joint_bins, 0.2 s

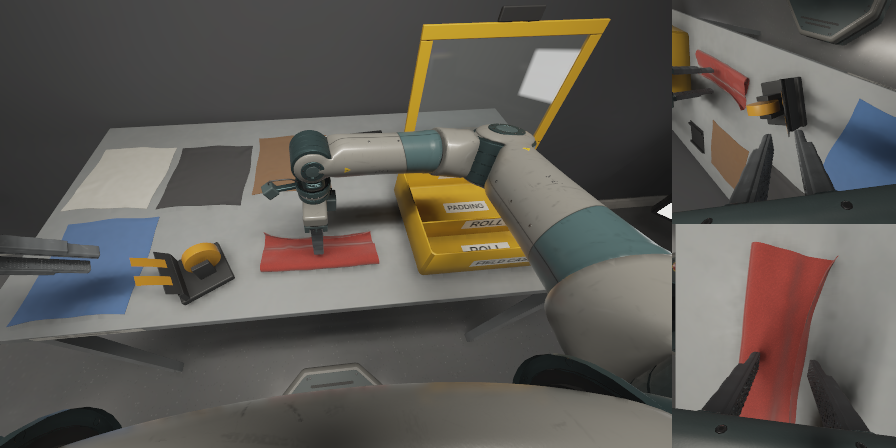R joints 73 17 -87 112 -105 94 4, 486 5 899, -1 0 -100, 100 -2 -1, 65. L joints 111 106 -109 126 -68 65 -136, 394 429 1033, 29 -55 -79, -37 70 -62, 29. Torso joints 744. Base. Head -6 54. Camera 126 -5 1459, 58 -6 -81, -10 -100 0

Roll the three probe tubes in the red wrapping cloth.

126 127 125 122 123 125 123 121 128 128 128 128 128 128 128 58 128 128 128 128 128 128
